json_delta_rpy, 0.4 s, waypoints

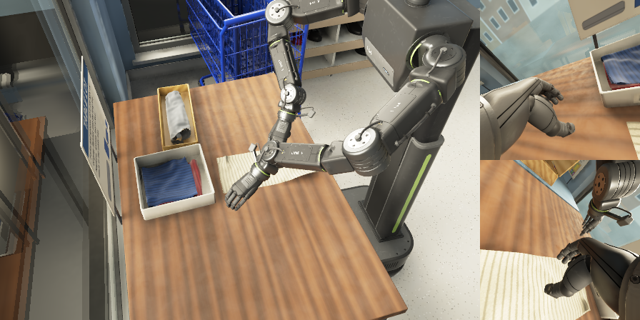R 436 22 896, 9 -1 -100, 59 80 5, 50, tips 13 8 104, 18 71 105, 3 71 105, -11 71 102, -23 73 92. L 632 185 897, 26 -14 -96, -84 -52 -15, 47, tips 13 -10 104, 18 -69 105, 3 -69 105, -11 -69 102, -23 -71 92. Base. Camera 749 939 1906, -12 -66 -74, -98 21 -3

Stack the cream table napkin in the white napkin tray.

{"right": {"position": {"x": 23.4, "y": -53.1, "z": 0.3}, "rotation": {"roll": 3.5, "pitch": 4.3, "yaw": -20.8}, "thumb": {"thumb_x": 0.1, "thumb_y": -0.5, "thumb_z": -0.1}, "index": {"index_x": -0.4, "index_y": 0.3, "index_z": -0.2}}, "left": {"position": {"x": -72.9, "y": -62.4, "z": -0.2}, "rotation": {"roll": 1.8, "pitch": 5.7, "yaw": -26.4}, "grip": 0.62, "thumb": {"thumb_x": 0.0, "thumb_y": 1.8, "thumb_z": 0.0}, "index": {"index_x": 0.0, "index_y": -1.7, "index_z": 0.0}, "middle": {"middle_x": 0.0, "middle_y": -1.6, "middle_z": 0.0}, "ring": {"ring_x": 0.0, "ring_y": -1.7, "ring_z": 0.0}, "little": {"little_x": 0.1, "little_y": -1.3, "little_z": 0.0}}, "base": {"forward": 0.0, "left": -0.1, "turn_left": 0.0}}
